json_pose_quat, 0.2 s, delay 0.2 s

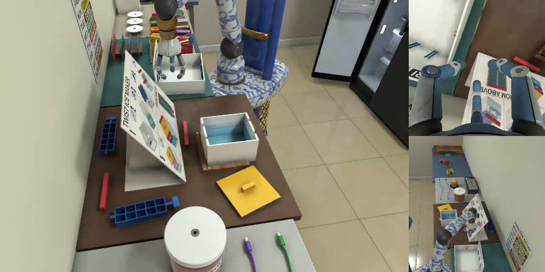R 473 11 147, 0 0 -100, 75 66 0, 48, tips 0 -32 146, 27 16 146, -28 16 147. Base. Camera 1135 742 731, -55 -47 -69, -65 76 -1
{"arm": {"position": [0.473, 0.011, 0.147], "rotation": [0.001, -0.410, -0.912, 0.002], "gripper": 0.048, "thumb": [0.000, -0.032, 0.146], "index": [0.027, 0.016, 0.146], "middle": [-0.028, 0.016, 0.147]}, "base": [0.000, 0.000, 0.000]}

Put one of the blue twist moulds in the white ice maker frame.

{"arm": {"position": [0.477, -0.003, 0.161], "rotation": [0.003, -0.410, -0.912, -0.012], "gripper": 0.049, "index": [0.028, 0.016, 0.146]}}
